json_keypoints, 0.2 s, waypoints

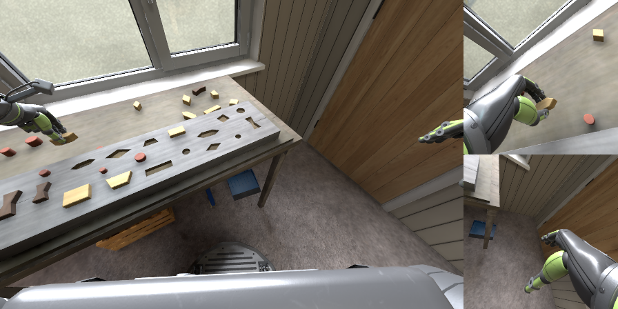R 278 -469 161, 1 0 -100, 99 -16 1, 96, tips 15 -12 123, 21 106 124, 4 106 125, -13 107 122, -28 104 102. L 462 512 86, 1 0 -100, -82 -57 -1, 16, tips 14 -29 124, 23 -59 125, 5 -60 125, -10 -43 56, -22 -41 51. Base. Head -2 51. Camera 96 -3 424, 63 -3 -78, -4 -100 0
{"right": {"points": [277.0, -469.6, 281.0, 220.9, -459.9, 160.4, 335.4, -478.7, 161.5], "thumb": [14.9, -12.1, 123.1], "index": [21.1, 105.7, 124.2], "middle": [4.0, 106.3, 125.3], "ring": [-12.5, 106.7, 121.6], "little": [-28.1, 104.4, 102.2]}, "left": {"points": [459.9, 511.5, 206.5, 447.0, 501.9, 86.2, 476.1, 522.3, 86.7], "thumb": [14.0, -28.8, 124.3], "index": [22.8, -59.0, 125.1], "middle": [5.5, -59.7, 124.7], "ring": [-10.0, -43.0, 56.0], "little": [-21.7, -41.3, 50.8]}, "base": [0.0, 0.0, 0.000], "head": [-0.041, 0.893]}

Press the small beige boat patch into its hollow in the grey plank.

{"right": {"points": [276.8, -469.9, 281.0, 220.8, -460.0, 160.4, 335.3, -478.9, 161.5]}, "left": {"points": [460.8, 514.8, 178.9, 458.4, 511.4, 58.6, 475.2, 523.2, 59.6], "thumb": [18.2, -60.4, 112.1], "index": [20.8, -44.4, 119.3], "middle": [5.1, -45.1, 117.3], "ring": [-10.1, -43.2, 55.8], "little": [-21.3, -41.4, 50.7]}}
